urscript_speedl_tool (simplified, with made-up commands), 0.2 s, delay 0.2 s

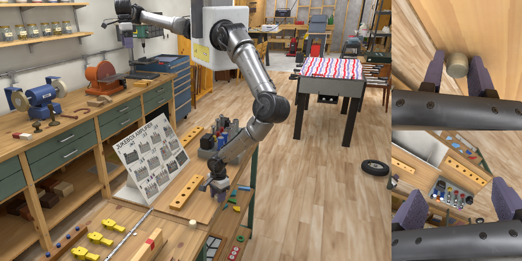R -346 180 1490, 0 100 0, -36 0 93, 94. L 79 779 1038, 0 100 0, -59 0 81, 36. Base. Camera 808, -1 41 91, 100 2 0

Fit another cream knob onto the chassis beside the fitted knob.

right: speedl(in_tool([0.000, 0.000, 0.000, 0.00, 0.00, 0.00]), a=5)
right: rq_move(0)
left: speedl(in_tool([0.000, 0.000, 0.000, 0.00, 0.00, 0.00]), a=5)
left: rq_move(253)
set_base([0.000, 0.000, 0.00])
